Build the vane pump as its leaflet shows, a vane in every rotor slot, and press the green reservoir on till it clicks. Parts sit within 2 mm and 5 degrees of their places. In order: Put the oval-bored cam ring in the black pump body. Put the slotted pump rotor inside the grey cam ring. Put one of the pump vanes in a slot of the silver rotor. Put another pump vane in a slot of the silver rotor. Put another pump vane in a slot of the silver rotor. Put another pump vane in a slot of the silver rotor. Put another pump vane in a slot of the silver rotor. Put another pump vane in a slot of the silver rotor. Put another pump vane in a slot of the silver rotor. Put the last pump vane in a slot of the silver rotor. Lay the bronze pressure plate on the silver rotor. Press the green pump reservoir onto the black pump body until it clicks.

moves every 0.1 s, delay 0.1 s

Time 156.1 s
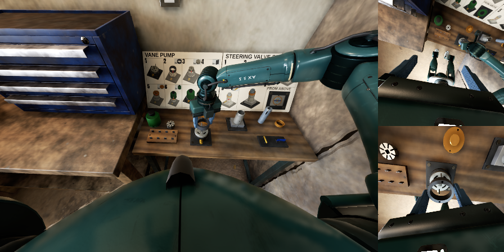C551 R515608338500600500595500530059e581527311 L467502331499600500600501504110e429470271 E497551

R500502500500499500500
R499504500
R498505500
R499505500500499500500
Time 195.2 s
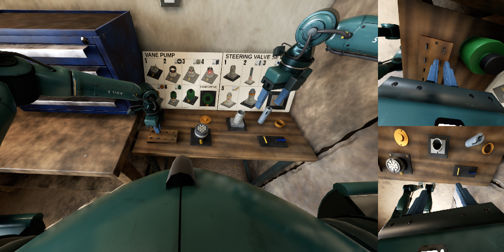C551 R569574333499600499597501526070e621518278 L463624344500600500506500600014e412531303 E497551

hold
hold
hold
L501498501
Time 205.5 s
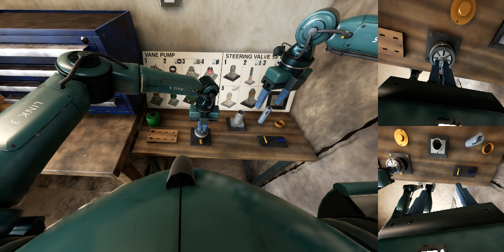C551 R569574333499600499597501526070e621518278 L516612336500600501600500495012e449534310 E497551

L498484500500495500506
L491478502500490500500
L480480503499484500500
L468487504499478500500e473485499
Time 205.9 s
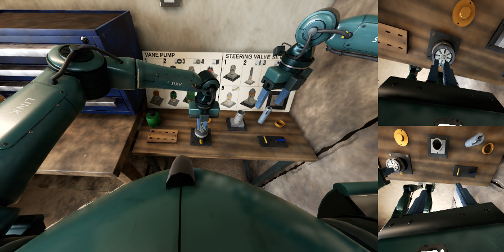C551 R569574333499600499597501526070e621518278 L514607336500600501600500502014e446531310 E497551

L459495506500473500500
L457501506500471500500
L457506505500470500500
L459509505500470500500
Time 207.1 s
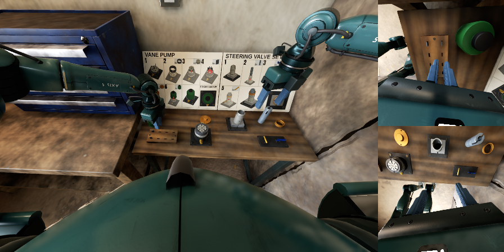C551 R569574333499600499597501526070e621518278 L463615343500600500526500597014e409528302 E497551

L483516502500488501500
L493510501500494500500
L497505500
hold
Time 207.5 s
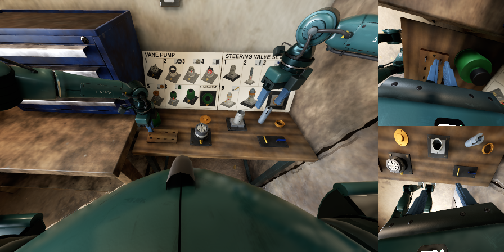C551 R569574333499600499597501526070e621518278 L455621344500600500505500600014e405531300 E497551

L500500500
hold
L500502500
L500507500
L501508500
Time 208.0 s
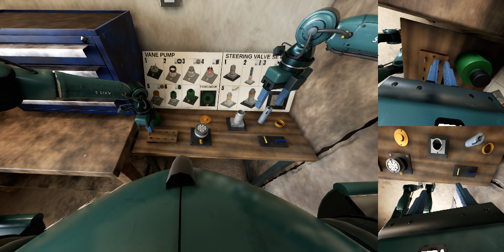C551 R569574333499600499597501526070e621518278 L454622344500600500505500600014e405532300 E497551

L501505501500500500486
hold
hold
hold
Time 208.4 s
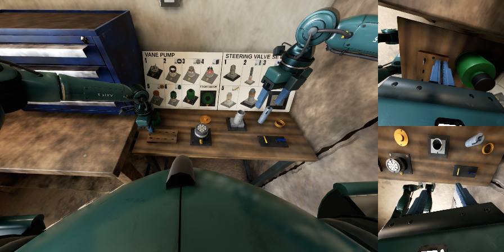C551 R569574333499600499597501526070e621518278 L454624345500600500505500600003e406533300 E497551

hold
L501493499500501500500
L503481499500503500500
L514471499500507500500
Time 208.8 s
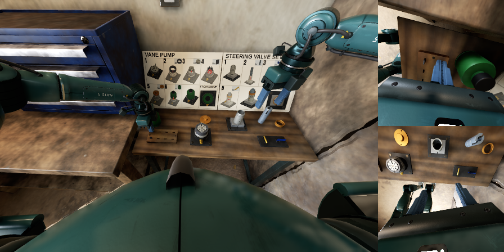C551 R569574333499600499597501526070e621518278 L455623344500600500506500600002e406532300 E497551

L529467497500512500500
L545469495500517500500
L555475494500520500500e535487514
L561482493500522500500
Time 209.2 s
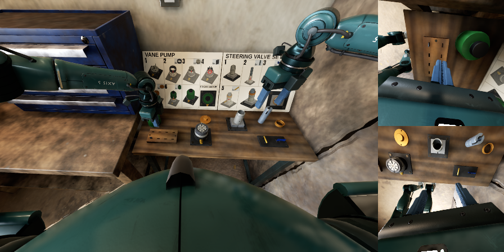C551 R569574333499600499597501526070e621518278 L466610343500600500523500597002e410526302 E497551

L563486493500523500500
L564490492500523500500
L564493493500522500500
L560498493500519499500
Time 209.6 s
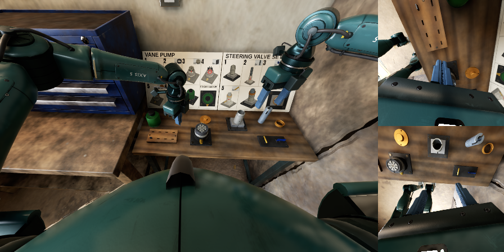C551 R569574333499600499597501526070e621518278 L493604340499600500554501584002e430525308 E497551

L553502493500516499500
L538505495500511500500
L523508498501506500500
L510507500501503499500
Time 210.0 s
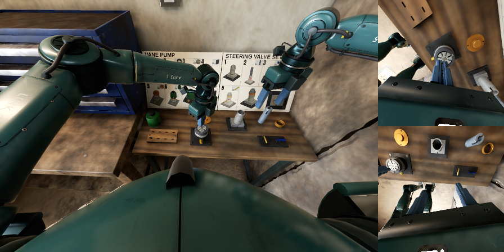C551 R569574333499600499597501526070e621518278 L515604337499600500573501569002e449529309 E497551

L502504500
hold
hold
hold
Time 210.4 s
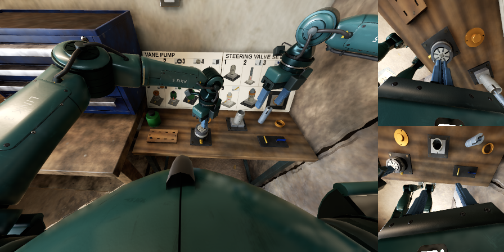C551 R569574333499600499597501526070e621518278 L518606337500600500574500567002e451530309 E497551

L500502500
L500504500
L500505499500499501500
L500505500
L500506500500500500500
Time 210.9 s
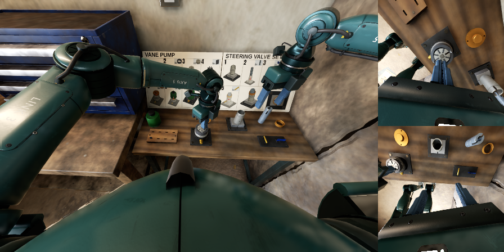C551 R569574333499600499597501526070e621518278 L518608337499600500574500567002e451531309 E497551

L500506500
L500506500
L500506500
L500506500
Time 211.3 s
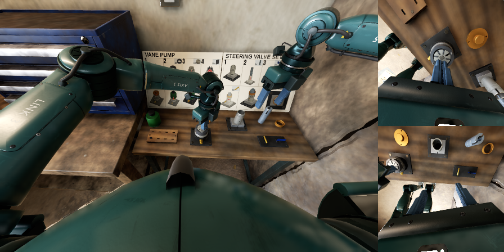C551 R569574333499600499597501526070e621518278 L518610337499600500574500567002e452532309 E497551

L500505500
L500503500
hold
hold
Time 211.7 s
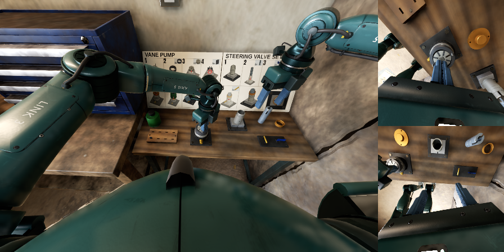C551 R569574333499600499597501526070e621518278 L518612337499600500574500567002e452533309 E497551

L499500500500500500510
L499500500500500500507
L500499500
L499490500500499500500
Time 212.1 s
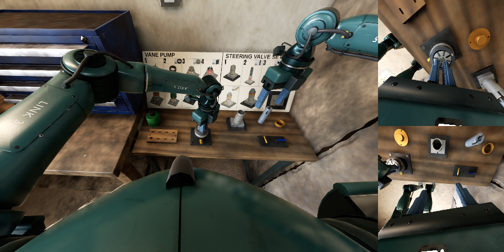C551 R569574333499600499597501526070e621518278 L518612337499600500574500567008e452533309 E497551

L496480500500497500506e495485500
L483478499500493500500e482480500
L469482499500489500500
L452492498499484500500
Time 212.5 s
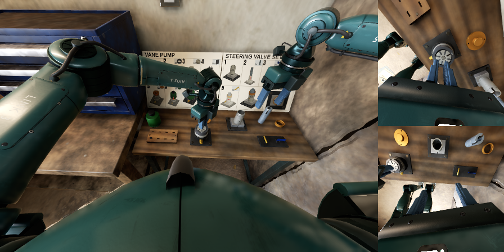C551 R569574333499600499597501526070e621518278 L514606337499600501570500571014e448528309 E497551

L440502497499480500500
L435510497500478500500
L436515497500477500500e449497488
L437519497499477500500e452500485
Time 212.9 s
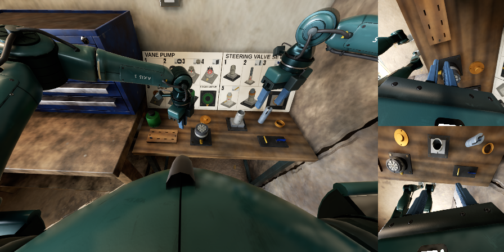C551 R569574333499600499597501526070e621518278 L491605336499600500548500588014e426524307 E497551

L438522498499478500500
L442525497500480501500
L450524497500483501500
L465521498500489500500
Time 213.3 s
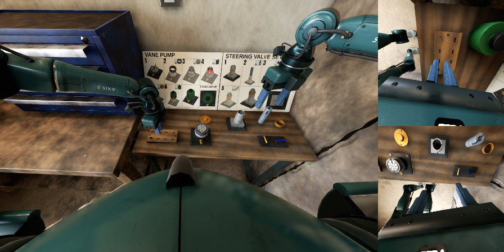C551 R569574333499600499597501526070e621518278 L464615335500600500517500599014e407526300 E497551

L480517499500494500500
L492510500500497501500
hold
hold
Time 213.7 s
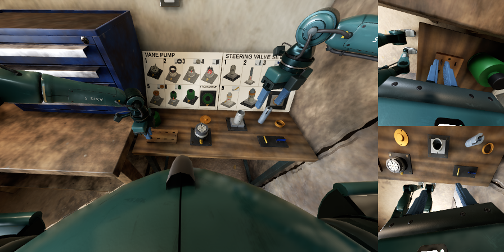C551 R569574333499600499597501526070e621518278 L454622334500600500505500600014e401529297 E497551

hold
L500504501
L500508501500500499500
L500507500
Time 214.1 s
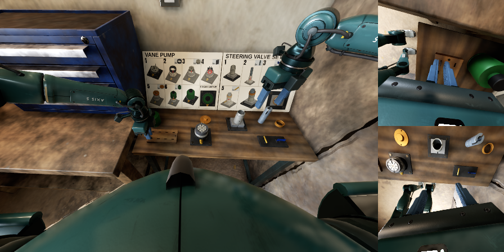C551 R569574333499600499597501526070e621518278 L454623335499600500505500600014e401530297 E497551

L500503500500500500486
hold
hold
hold
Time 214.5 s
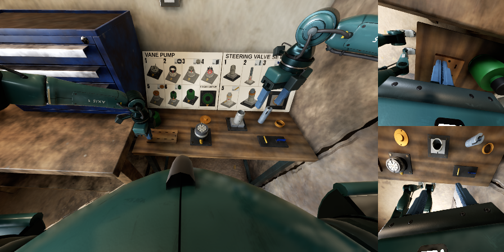C551 R569574333499600499597501526070e621518278 L454624335499600500505500600003e401531297 E497551

L500499500
L502491501500497500500
L506482501500493500500
L517477502500486500500e509486504
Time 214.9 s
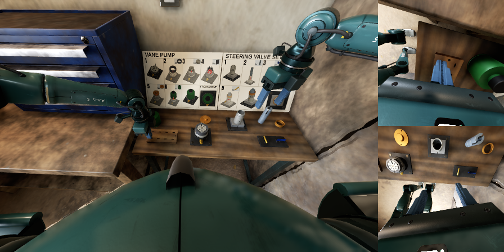C551 R569574333499600499597501526070e621518278 L455622335500600500502500600002e401530297 E497551

L528478503499479500500e518486509
L537480505500474500500e526489513
L540483505500471500500e529490513
L540486505500470500500
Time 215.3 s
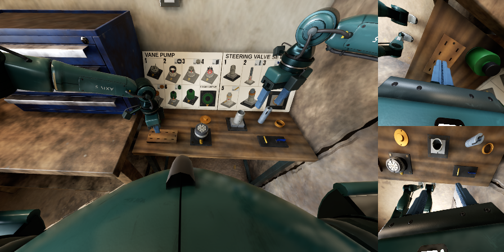C551 R569574333499600499597501526070e621518278 L467613336500600500470500595002e408525301 E497551

L540488505500469500500
L539490505500470500500
L539491505500470500500
L540491505500469500500
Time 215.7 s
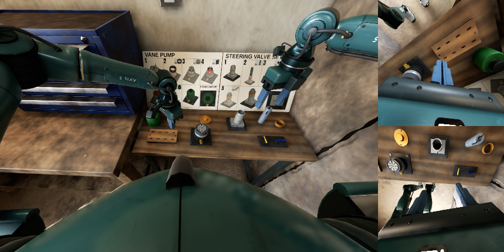C551 R569574333499600499597501526070e621518278 L484608338500600499431500572002e422522306 E497551

L540492505501469500500
L542494505501470500500
L543495505500471500500
L541497505500473500500
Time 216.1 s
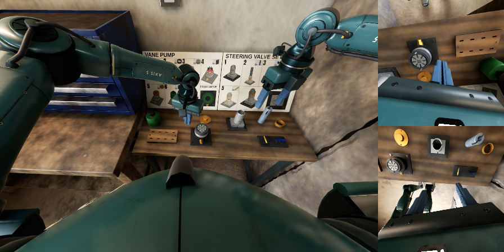C551 R569574333499600499597501526070e621518278 L502605340500600500406500535002e437522309 E497551

L536500504500478500500
L524504503500486499500
L513507502501492499500
L504505501501496500500
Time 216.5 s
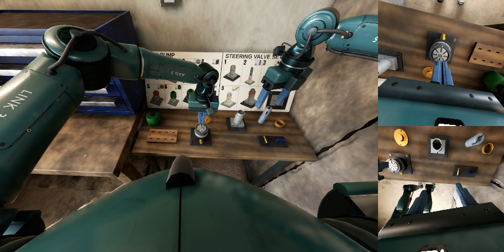C551 R569574333499600499597501526070e621518278 L515605342500600500400500507002e452525309 E497551

L501502500
hold
hold
hold
L499503500
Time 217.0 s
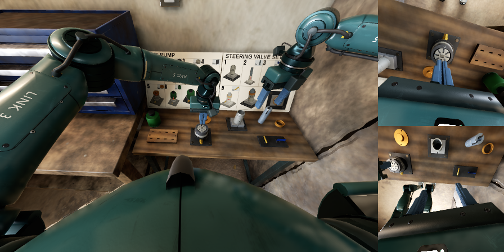C551 R569574333499600499597501526070e621518278 L516606342500600500400500505002e453526309 E497551

L499505501
L499506501
L500505501
L501506500
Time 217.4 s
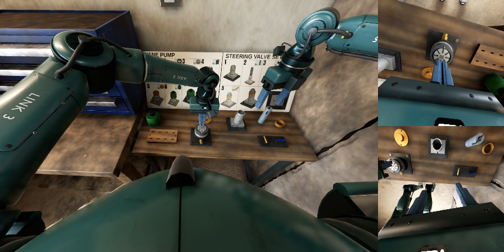C551 R569574333499600499597501526070e621518278 L516608342500600500400500505002e453527309 E497551

L501506500
L500498500
hold
hold
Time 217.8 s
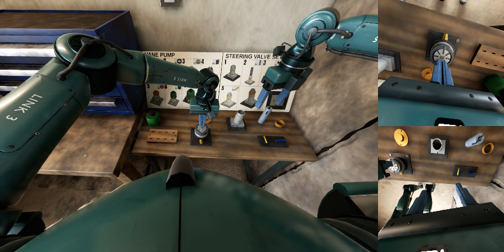C551 R569574333499600499597501526070e621518278 L516609342500600500400500505002e454528309 E497551

hold
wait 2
L500498500499500500500
L500497499
hold
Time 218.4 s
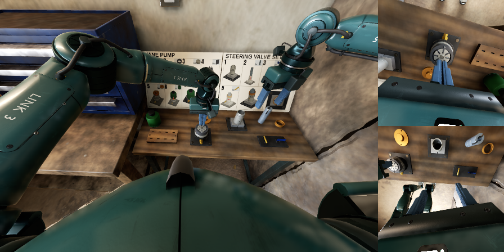C551 R569574333499600499597501526070e621518278 L516608342500600500400500505002e453527309 E497551

L500499500
hold
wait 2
L500501501
hold
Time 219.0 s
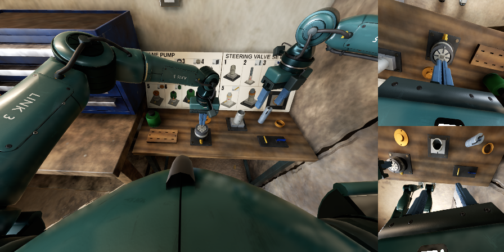C551 R569574333499600499597501526070e621518278 L516608342500600499400500505002e453527309 E497551

L500503500501500501500
L500505500
L500506500500500500500
L500506500
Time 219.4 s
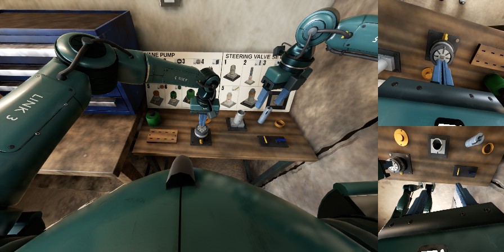C551 R569574333499600499597501526070e621518278 L516609342499600500400499505002e454527309 E497551

L500506500
L500506500
L500505500
L500503500
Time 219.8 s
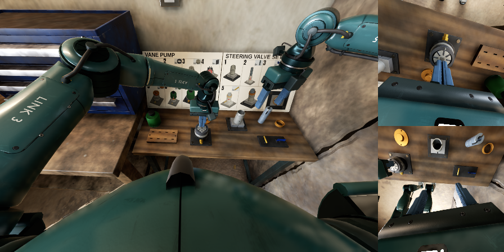C551 R569574333499600499597501526070e621518278 L516612342499600500400499505002e454529309 E497551

hold
hold
L500500500500500500510
L500500500500500500507
hold
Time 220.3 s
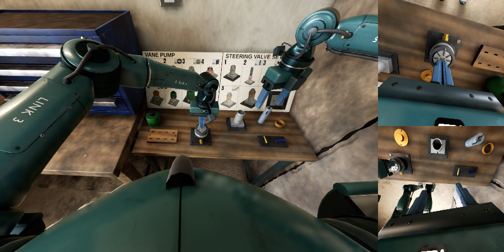C551 R569574333499600499597501526070e621518278 L516612342499600500400499505005e455530309 E497551

hold
R499501501500500500470 L500499500
R493506505 L498492501500501500500
R485513510 L495483502500503500540
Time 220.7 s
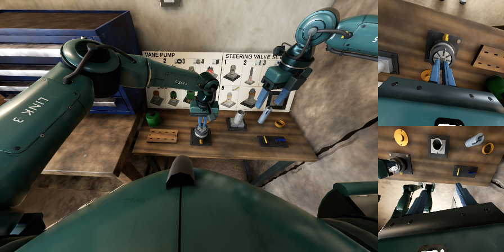C551 R569574333499600499597501526069e621518279 L516612342499600500400499505008e455530309 E497551

R476523517 L482480507500508500500
R467531524 L466482511500514500500
R462536528 L451486517500520500500
R459537529 L442490519500525500500
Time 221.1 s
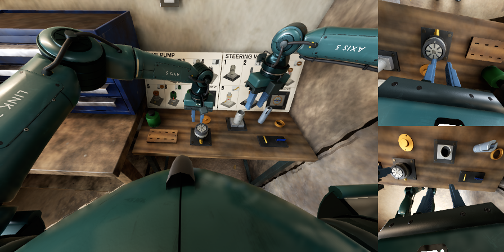C551 R559583340499600499597501526040e613519289 L508605345499600500401499517028e447525309 E497551

R459538529501501499500e459512535 L439494521500527500500
R459539530e455515533 L438497521499528500500
R460539530501500500500e454520529 L437501521499529500500
R460540529 L437503521500528500500
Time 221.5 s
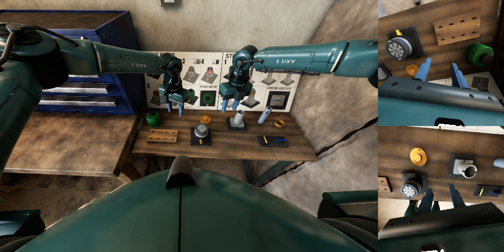C551 R542600352500600498597500525040e596524304 L483601353500600500415500553048e428524307 E497551

R463538526 L443505519500524501500
R468535523 L450507516500520501500
R478528517 L465509511500514500500
R487520510 L480510506500508500500
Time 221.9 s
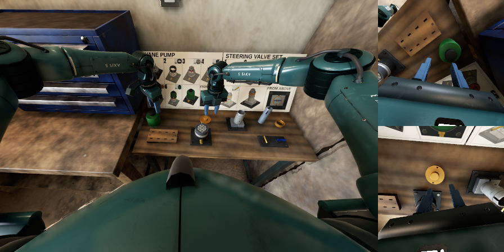C551 R526616363500600498597500525040e576536313 L458603362499600500439500580048e415528304 E497551

R495510504 L493507502
R499503501501500500500
L500500500
hold
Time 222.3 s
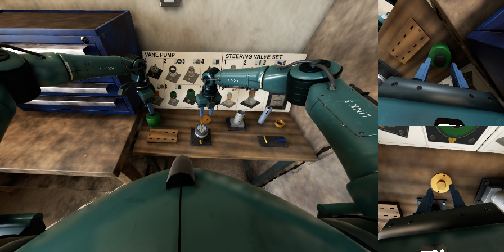C551 R522622365500600499597500525040e570540314 L453606363500600500445500584048e413530303 E497551

hold
L502502500500501500500
R501501500 L504504499
R501506501 L503509499501501500500
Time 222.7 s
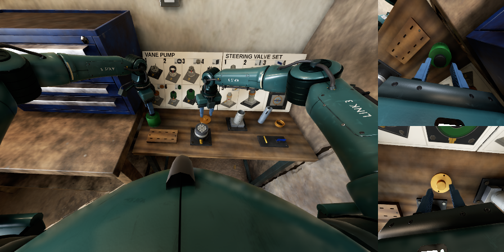C551 R522622365500600499597500525040e570540314 L453607363500600500446500584048e413530304 E497551

R501513502 L501515499
R500517501501500500500 L500518500
R500516500 L500517501
R500511500 L500511500
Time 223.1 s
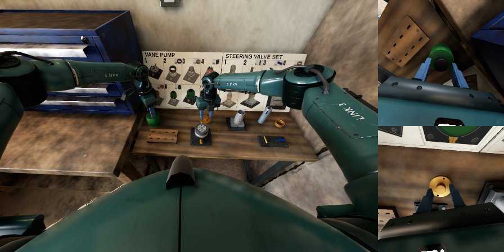C551 R523628366500600500597500525040e569543314 L454613363499600501446499584048e414533304 E497551

R500504501500500500476 L500504500500500500476
R499501500
L500500500
hold
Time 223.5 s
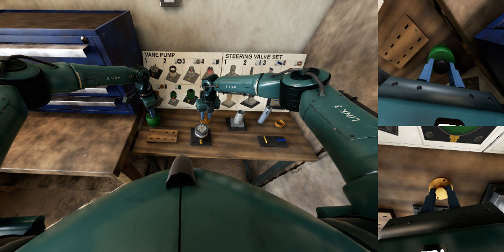C551 R523629366500600500597500525025e569544314 L454615363499600501446499584033e414534304 E497551

R500499499 L500499500
R500491498500499500500 L501492499
R499479496500498500500 L504482498e500487500
R497465488500496500500 L511469496e502479500
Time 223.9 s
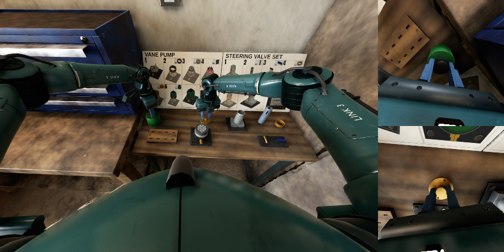C551 R523627365500600500596500526025e569543314 L454613363499600500446499584033e414534304 E497551

R494456478500493500500 L520461493
R491453469500491500500 L526456491
R489455463499491500500e516466494 L529455489
R489464460499491500500 L528461489
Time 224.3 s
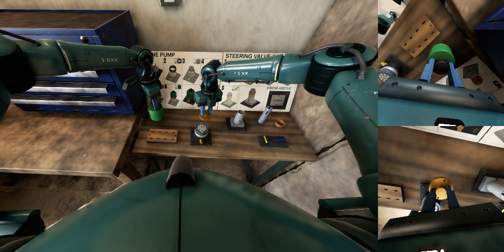C551 R520609355500600500593500536025e577532313 L463596360499600501446499584033e415524304 E497551

R490475461499492500500 L524470491
R492492469499494500500 L516486494
R493505479500496500500 L510499497
R496515488500497500500 L504503499
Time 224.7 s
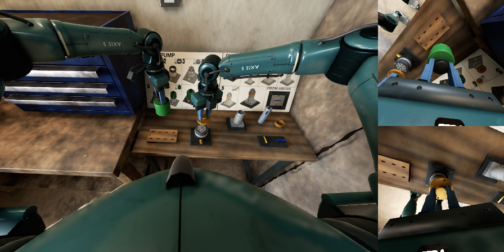C551 R516601341500600500589500546025e581524311 L472586356499600501446499584033e419517304 E497551

R498517494
R500511498
R500503500
hold
